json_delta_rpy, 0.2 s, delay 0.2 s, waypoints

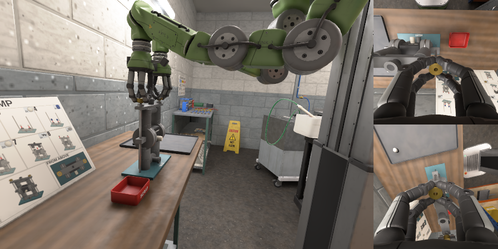R 575 -151 280, -1 0 -100, -98 22 1, 1, tips 19 -9 145, 18 9 145, -18 8 145, -18 -9 145. L 581 38 279, 0 0 -100, 4 100 0, 0, tips 19 7 145, 18 -7 145, -18 -9 145, -18 9 145. Base. Camera 334 649 318, 14 -97 -18, -99 -15 6

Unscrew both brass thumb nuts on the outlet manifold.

{"right": {"position": {"x": 0.3, "y": -0.7, "z": -0.3}, "rotation": {"roll": 0.2, "pitch": -0.4, "yaw": 29.0}, "grip": 0.00, "thumb": {"thumb_x": -0.4, "thumb_y": 4.5, "thumb_z": -2.0}, "index": {"index_x": 0.0, "index_y": -9.8, "index_z": -4.3}, "middle": {"middle_x": 0.0, "middle_y": -7.9, "middle_z": -3.3}, "ring": {"ring_x": 0.0, "ring_y": 9.7, "ring_z": -4.3}}, "left": {"position": {"x": 0.6, "y": -0.4, "z": 1.1}, "rotation": {"roll": 0.0, "pitch": 0.0, "yaw": 29.0}, "thumb": {"thumb_x": -0.6, "thumb_y": -4.7, "thumb_z": -2.1}, "index": {"index_x": 0.0, "index_y": 7.5, "index_z": -3.5}, "middle": {"middle_x": 0.0, "middle_y": 10.5, "middle_z": -4.6}, "ring": {"ring_x": 0.0, "ring_y": -9.8, "ring_z": -4.9}}, "base": {"forward": -0.3, "left": 0.2, "turn_left": 0.0}}
